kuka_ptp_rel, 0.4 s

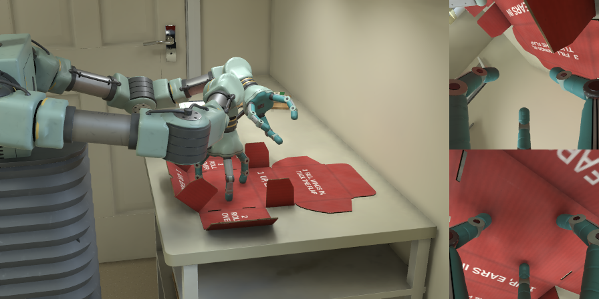R joints 81 12 -84 81 -137 112 123, 532 -9 16, 0 1 -100, 1 100 1, 100, tips 0 -57 146, 48 29 146, -53 31 146. L joints 61 21 -32 57 -108 83 82, 698 88 122, 30 -86 -40, 12 45 -88, 78, tips 0 47 147, 40 -23 146, -40 -23 146. Torso joints 339. Base. Camera 257 -1328 641, 19 91 -37, 98 -21 0

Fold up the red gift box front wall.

R: GRIP(97.6)
L: PTP_REL {A1 -1.11, A2 -0.49, A3 0.04, A4 -0.89, A5 0.31, A6 -0.86, A7 -1.36}
L: GRIP(78.3)
